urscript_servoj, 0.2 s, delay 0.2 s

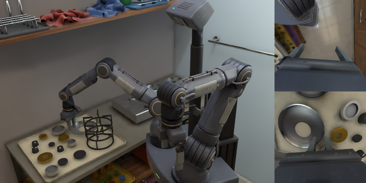R joints 24 47 -18 67 -4 56 15, 504 -519 849, 0 0 -100, 75 66 0, 26. L joints 38 -31 21 108 -8 94 -20, 218 306 1168, 0 0 -100, 0 100 0, 110. Torso joints 509. Base. Camera 531 1015 1781, -25 -86 -44, -95 30 -5
servoj([0.4138, 0.8127, -0.3194, 1.1611, -0.0668, 0.9834, 0.2647]) # right
rq_move(195) # right
servoj([0.6602, -0.5342, 0.3726, 1.8895, -0.1447, 1.6411, -0.3434]) # left
rq_move(0) # left
set_torso([0.509])
set_base([0.000, 0.000, 0.0000])

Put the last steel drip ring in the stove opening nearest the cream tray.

servoj([0.4232, 0.7835, -0.3173, 1.1702, -0.0719, 1.0001, 0.2338]) # right
